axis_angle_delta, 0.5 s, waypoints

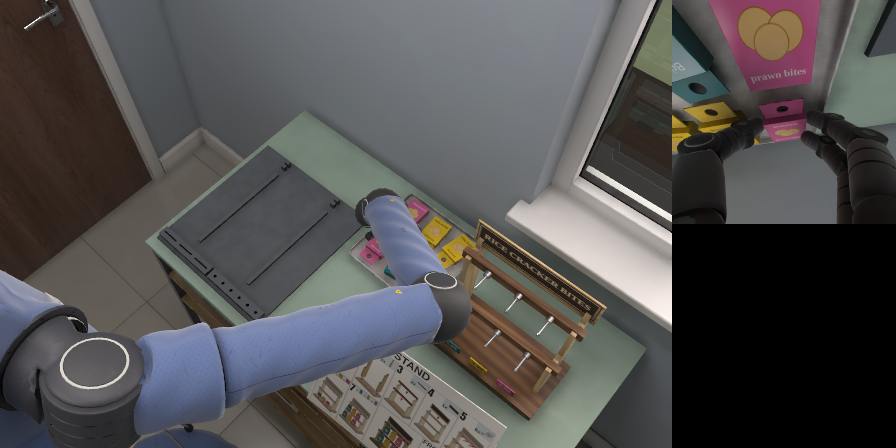R 946 -281 38, 58 -11 -81, 36 92 14, 50, tips 0 -37 177, 15 37 178, -15 34 178. Base. Camera 18 -694 1620, 43 31 -85, 52 -85 -4

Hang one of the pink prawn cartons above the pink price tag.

position: 0.4 0.0 1.0; rotation: -0.50 0.86 0.07 0.1; gripper: 4.8; thumb: 0.0 0.1 -0.1; index: 0.0 -0.4 -0.1; middle: 0.0 0.1 0.0
base: 0.0 0.0 0.0
